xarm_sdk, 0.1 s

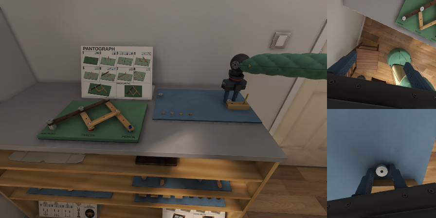R 834 -458 23, 0 0 -100, 4 -100 0, 38. L 548 542 485, 0 0 -100, 0 -100 0, 110. Base. Head -6 34. Camera 148 -9 466, 82 -9 -57, -11 -99 0
right.set_servo_cartesian([833.7, -457.6, 23.5, 180.0, -0.2, 2.3])
right.set_gripper_position(296)
left.set_servo_cartesian([548.2, 541.8, 485.3, 180.0, 0.1, 0.0])
left.set_gripper_position(850)
base.move(0.0, 0.0, 0.0)
head.move(-6.4, 34.1)

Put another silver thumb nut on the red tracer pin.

right.set_servo_cartesian([833.7, -457.9, 23.6, 180.0, -0.2, 2.3])
right.set_gripper_position(2)
left.set_servo_cartesian([548.1, 541.9, 485.3, 179.9, 0.1, 0.0])
